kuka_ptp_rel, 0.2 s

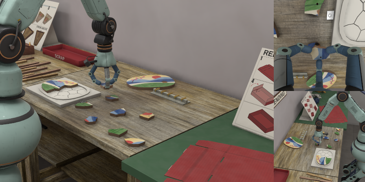R joints -7 29 115 -3 28 -53, 422 54 60, 0 0 -100, 47 89 0, 41, tips 0 -30 133, 24 13 132, -24 13 132. Torso joints 277. Base. Camera -548 -1307 660, 60 72 -35, 77 -64 1

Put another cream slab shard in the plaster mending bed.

PTP_REL {A1 -3.80, A2 -0.72, A3 1.87, A4 -1.20, A5 -0.74, A6 -13.21}
GRIP(26.2)
